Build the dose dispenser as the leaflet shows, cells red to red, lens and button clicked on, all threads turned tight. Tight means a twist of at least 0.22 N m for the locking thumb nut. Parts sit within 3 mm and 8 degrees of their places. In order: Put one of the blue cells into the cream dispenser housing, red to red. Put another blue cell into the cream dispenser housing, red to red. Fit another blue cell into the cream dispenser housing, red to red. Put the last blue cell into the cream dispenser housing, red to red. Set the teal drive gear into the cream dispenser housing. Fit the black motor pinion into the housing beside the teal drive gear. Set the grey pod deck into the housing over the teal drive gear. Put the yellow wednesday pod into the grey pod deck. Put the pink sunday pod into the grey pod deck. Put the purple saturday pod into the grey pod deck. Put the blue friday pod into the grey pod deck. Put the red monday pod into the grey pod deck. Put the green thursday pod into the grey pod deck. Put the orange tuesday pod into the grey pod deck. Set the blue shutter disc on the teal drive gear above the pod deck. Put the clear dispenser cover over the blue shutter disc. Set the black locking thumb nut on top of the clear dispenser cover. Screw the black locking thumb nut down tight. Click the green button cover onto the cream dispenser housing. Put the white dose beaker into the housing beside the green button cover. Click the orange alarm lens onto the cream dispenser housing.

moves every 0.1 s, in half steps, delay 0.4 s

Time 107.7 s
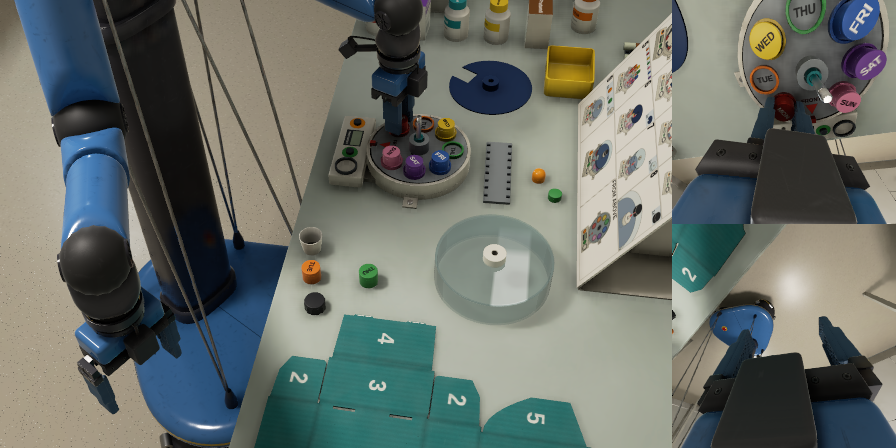C548 R424747406500600500434500425094e405706481 L512768543500600500445500416027e454706599

hold
hold
hold
hold
hold
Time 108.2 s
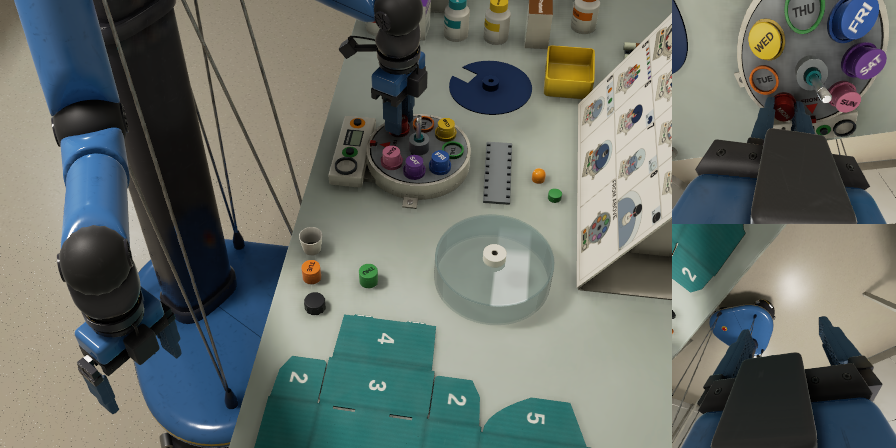C548 R424747406500600500434500425094e405706481 L512769543500600500444500417036e454706599

L498472500
L500442498500504500507
L496424482500512502500
L491422461500520502500
L486444433500526500500
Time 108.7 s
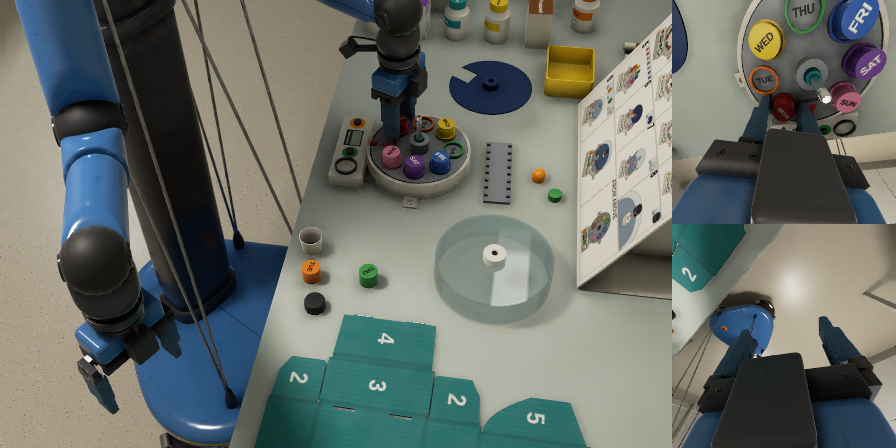C548 R424747406500600500434500425094e405706481 L512766543500600500444500417040e454706599

L483472410502526500500
L480490398502526501500
L480498396500526502500
L478500396498526500500
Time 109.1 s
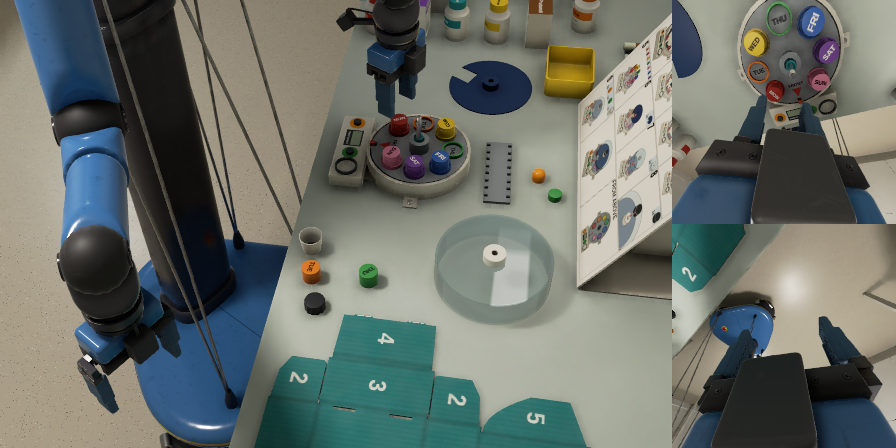C548 R424747406500600500434500425094e405706481 L510751535500600499433500426047e460708596

L478500396498526500500
L478500398498524500500
L480500398498524500500
L480500396500526500500
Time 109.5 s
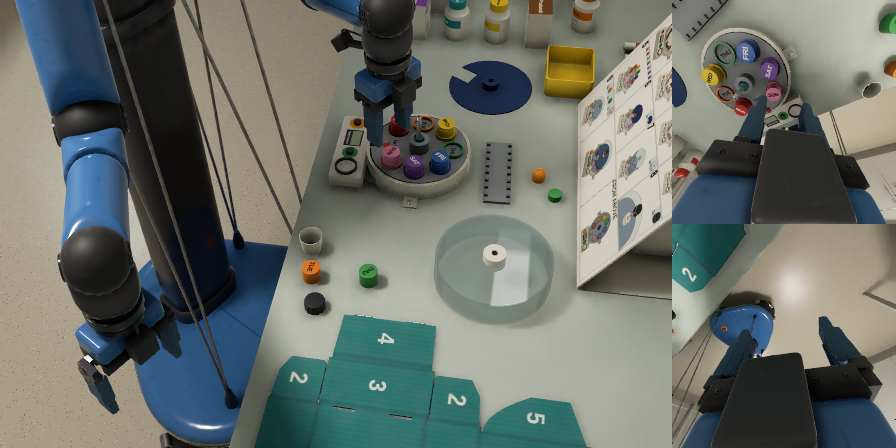C548 R424747406500600500434500425094e405706481 L505750512500600501420500441047e471709582

L480502396500526500500
L481512400498526500500
L481526410498526500500
L485548436498524500500
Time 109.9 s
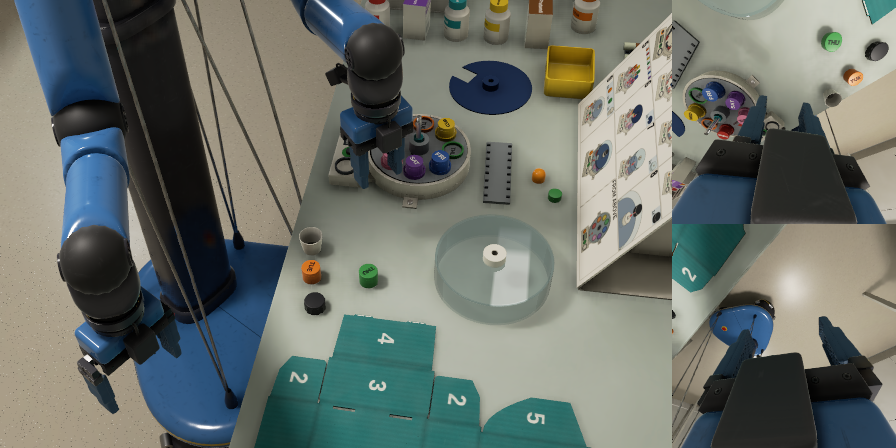C548 R424747406500600500434500425094e404706481 L500750489500600501410501457047e476706563

L494566464498520500500
L499566488498516500500
L502552500498510500500
L501528504498506500500
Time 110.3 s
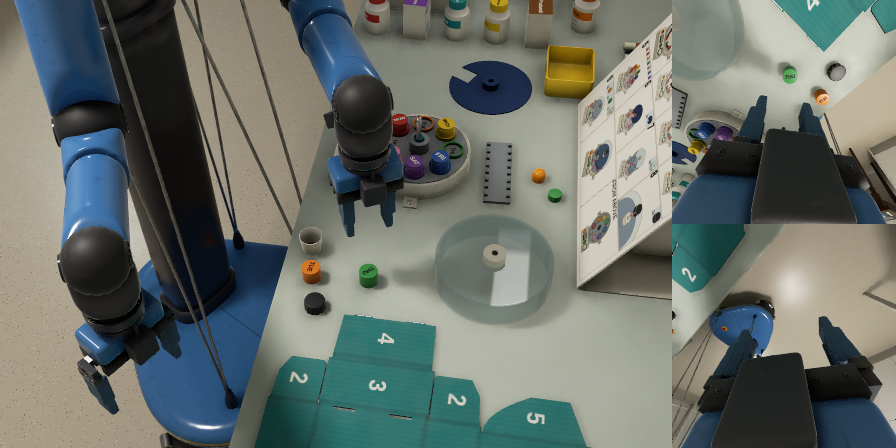C548 R424747406500600500434500425094e404706481 L496756469500600501403500476047e478701547

L500508502500502500500
hold
hold
L502520500
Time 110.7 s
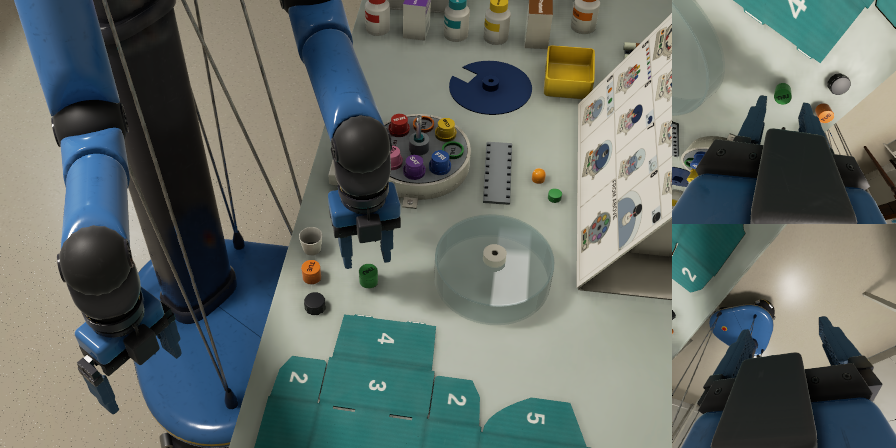C548 R424747406500600500434500425094e404706481 L496767468500600500401500485047e478700545

L502542500
L502544500
L502534500
L500518500
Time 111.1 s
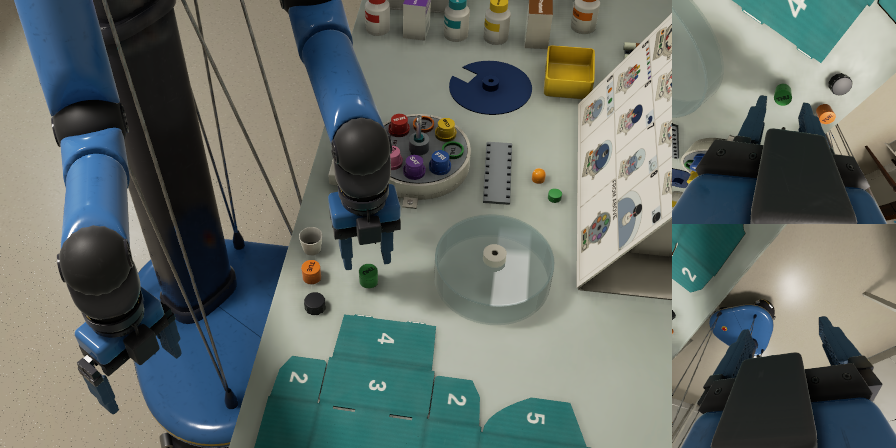C548 R424747406500600500434500425094e405706481 L496769468500600500401500485047e479700545

hold
hold
L500500502500500500477
hold
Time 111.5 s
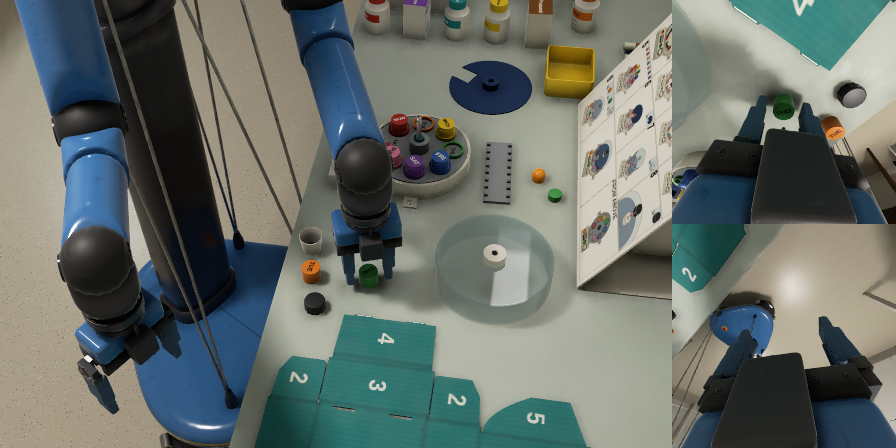C548 R424747406500600500434500425094e405706481 L497777467500600500401500485047e479699543

L500500500
hold
hold
hold
hold
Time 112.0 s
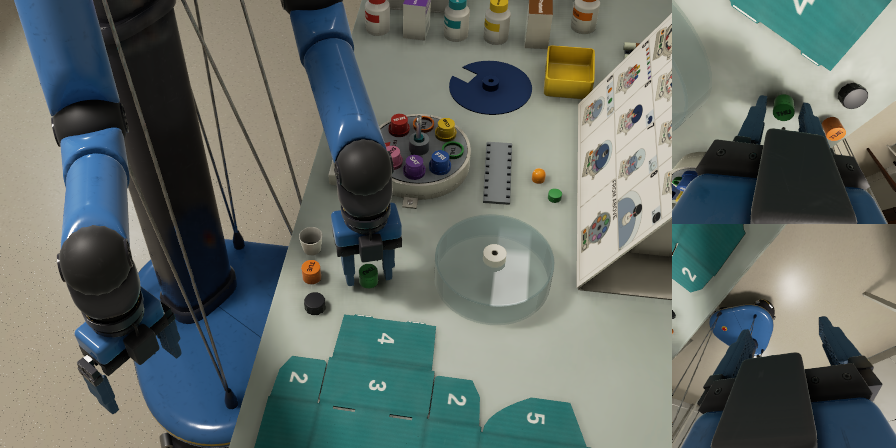C548 R424747406500600500434500425094e405706481 L497777468500600500401500485036e479699543

L500500500500500500495
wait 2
L500470500
L500440500
L500416502
L501402506500502500500
L511404520
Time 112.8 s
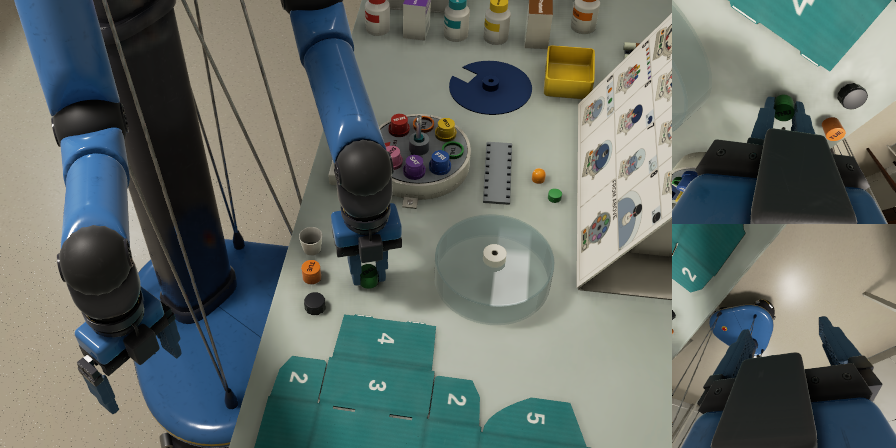C548 R424747406500600500434500425094e404706481 L497776467500600501401500485027e479699544

L524416540500502500500
L540446565500504500500
L551476585
L554492592502502501500
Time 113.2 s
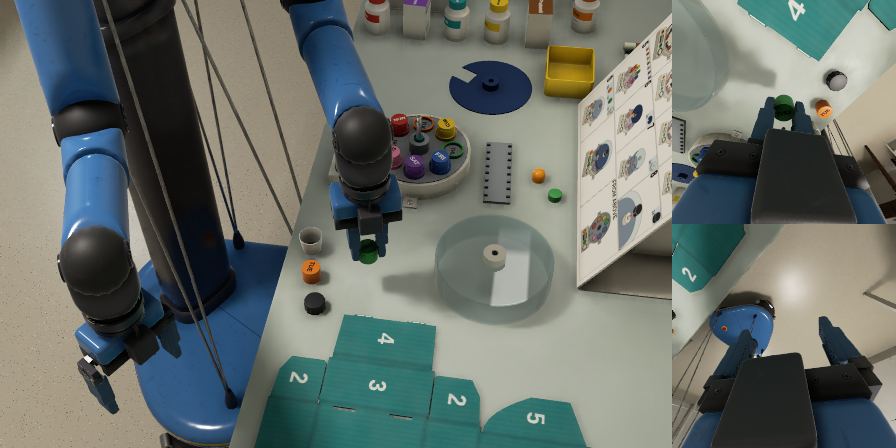C548 R424747406500600500434500425094e404706481 L497757468500600499401500485027e479701547

L557498593502504500500
L556502592
L554502592502502500500
L554500592502502500500
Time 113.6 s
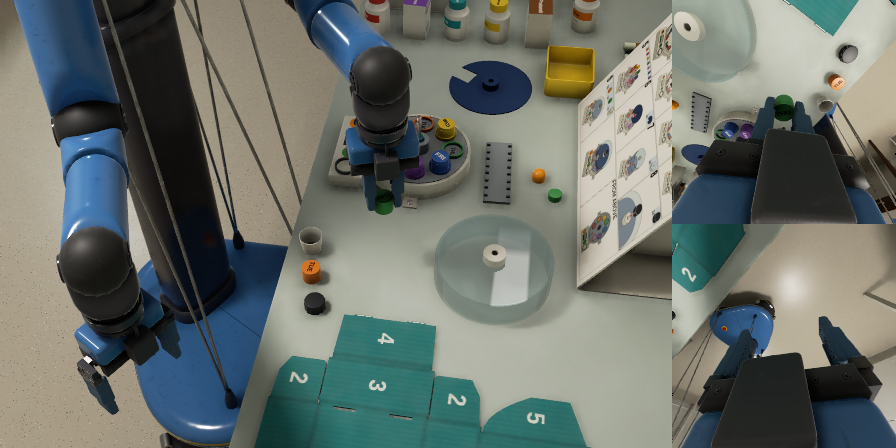C548 R424747406500600500434500425094e404706481 L506747483500600499401500487027e479705559

L556500592502504500500
L556506592
L554514588
L544532574500502498500
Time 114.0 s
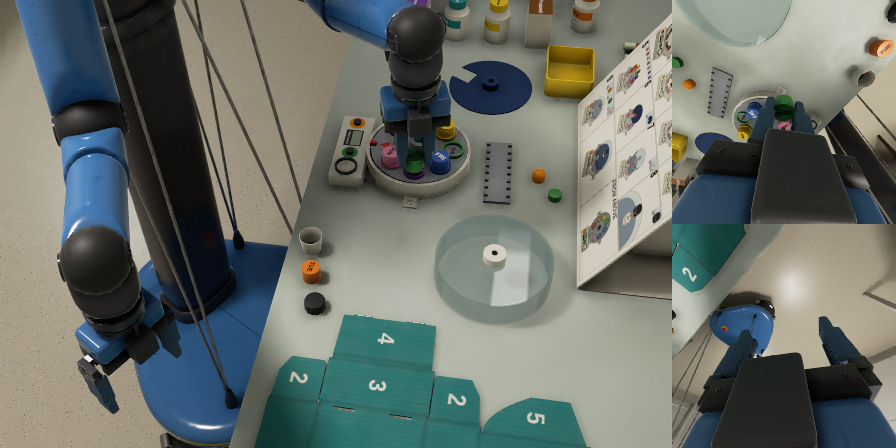C548 R424747406500600500434500425094e404706481 L518747504500600499401500489027e478708571

L533550554500504498500
L519556528
L507550511502502500500
L500528502
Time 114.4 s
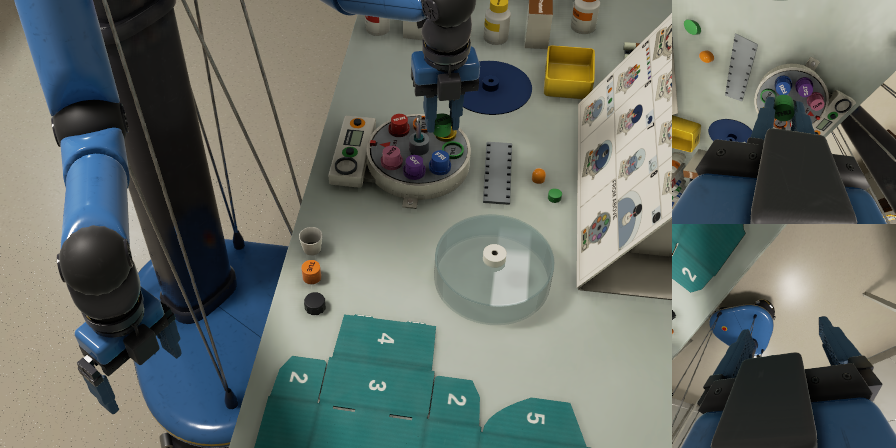C548 R424747406500600500434500425094e404706481 L530749523499600499400499491027e475709579

hold
hold
hold
L500516500
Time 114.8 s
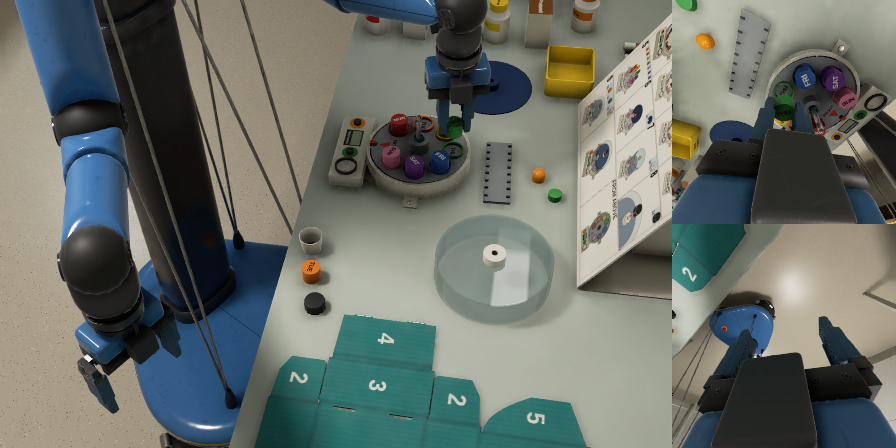C548 R424747406500600500434500425094e404706481 L534760529500600500400500493027e473709581

L500530500
L500526500
L500516500
L500512500
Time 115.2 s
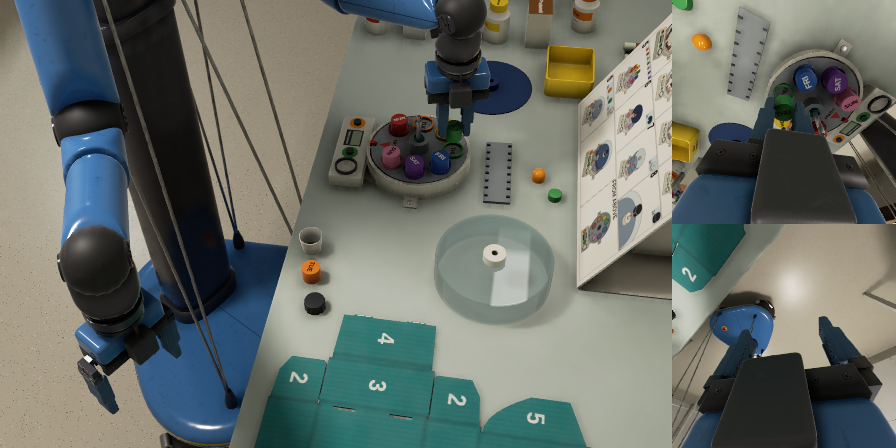C548 R424747406500600500434500425094e405706481 L534762529500600500400500493027e473709581

L500510500
L500508500
L500508500
L500506500
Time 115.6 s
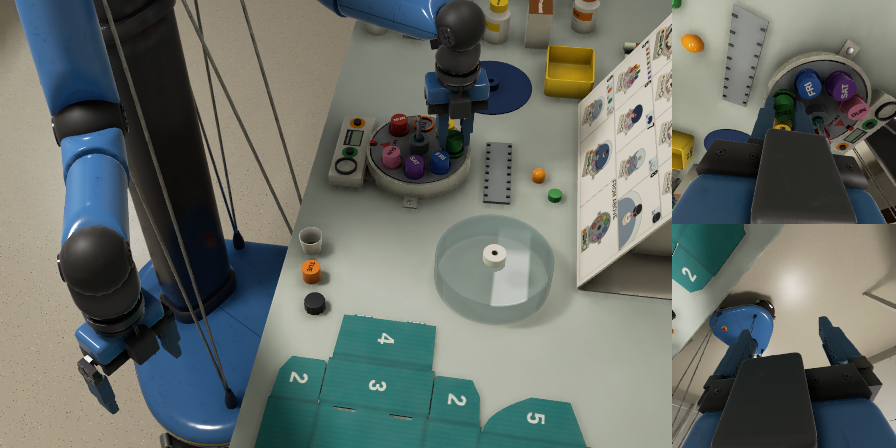C548 R424747406500600500434500425094e405706481 L534766529500600500400500493027e473709581

L500504500
hold
hold
hold
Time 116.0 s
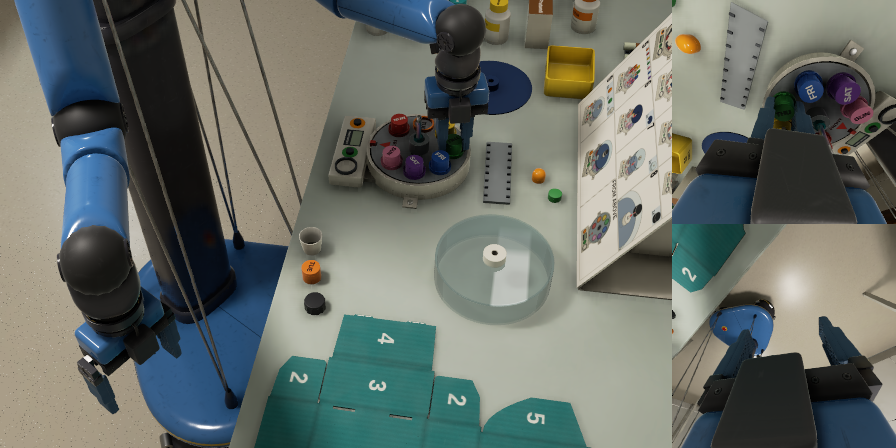C548 R424747406500600500434500425094e405706481 L534768529500600500400500493027e473709581

L499500502500500500513
hold
L500500500
hold
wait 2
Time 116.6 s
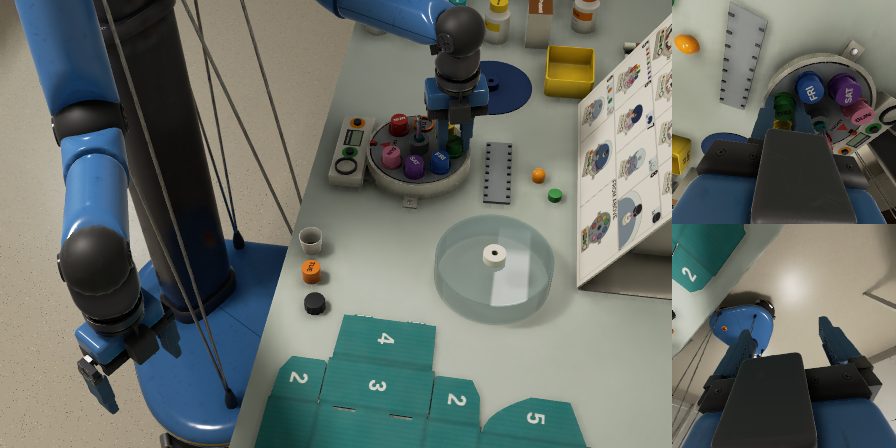C548 R424747406500600500434500425094e405706481 L534768529500600500400500493027e473709581

hold
hold
L500472500
L498444499500498500507
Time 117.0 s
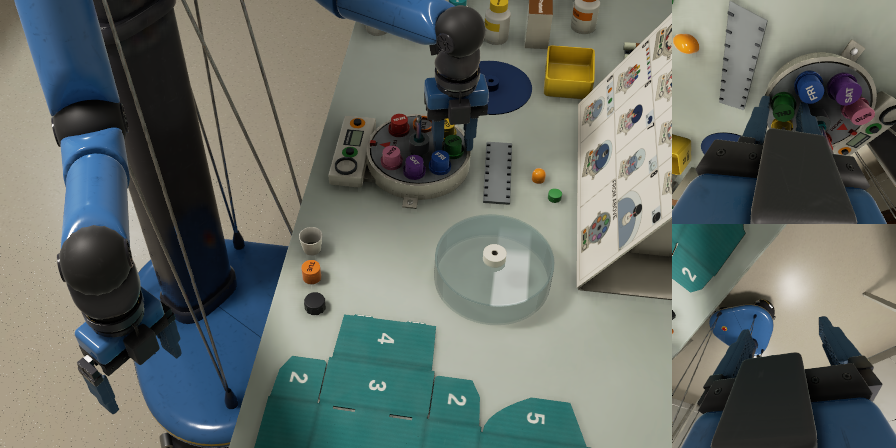C548 R424747406500600500434500425094e405706481 L534769529500600500400500493040e473709581

L489428488
L476424477
L455444457500498500500
L439468440
L431486432500498500500
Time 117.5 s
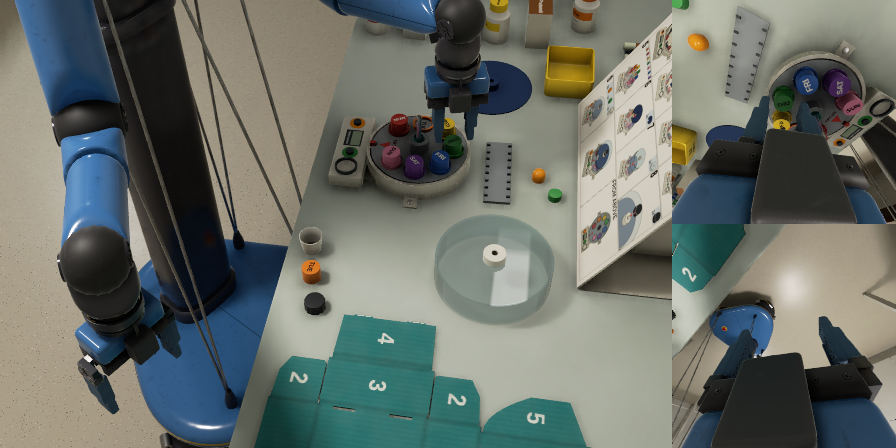C548 R424747406500600500434500425094e405706481 L533758528500600500400500492040e473709581

L428498431500496502500
L428502429
L428500429498498500500
L428502431498498500500
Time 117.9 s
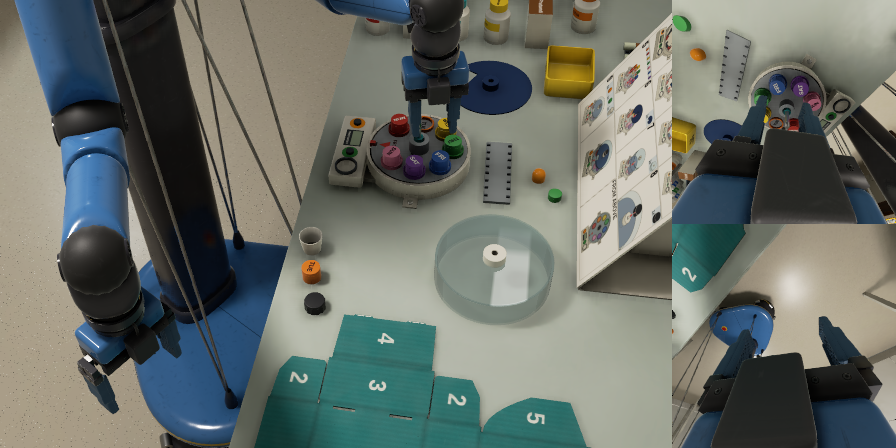C548 R424747406500600500434500425094e405706481 L520749516501600500400501491047e474709578

L428502429
L428500429500498502500
L428500429500496502500
L428502429
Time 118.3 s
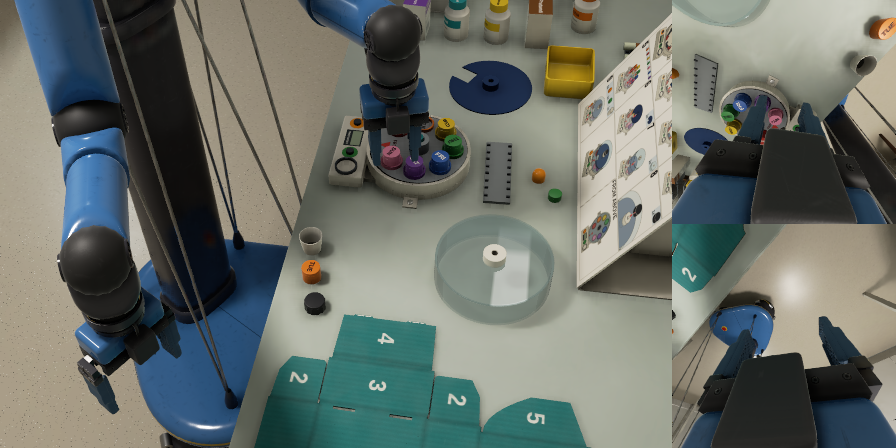C548 R424747406500600500434500425094e405706481 L504750500501600500401501489047e474708572

L428504431498498500500
L431516434498498500500
L439532440498498500500
L457550459498498500500
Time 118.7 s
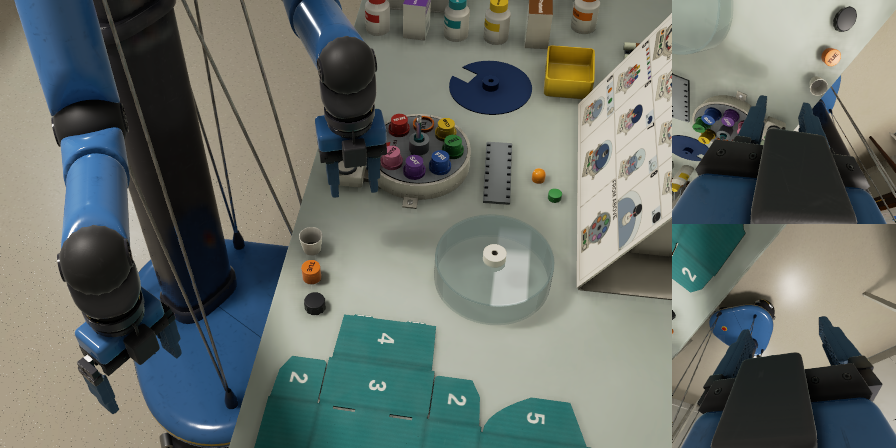C548 R424747406500600500434500425094e405706481 L488750484500600501401500487047e474706561

L478564478500498502500
L494562491500498502500
L500548498498498500500
L500526502
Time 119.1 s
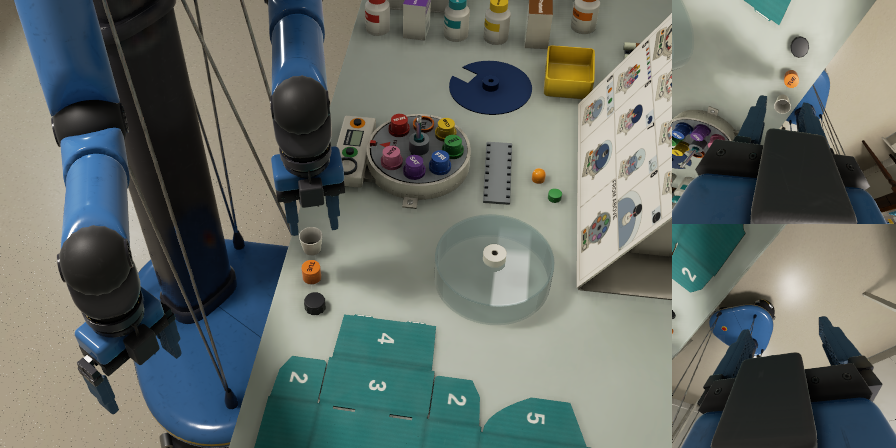C548 R424747406500600500434500425094e405706481 L475756472501600500401501486047e471703551

L500508502
hold
hold
L500520500
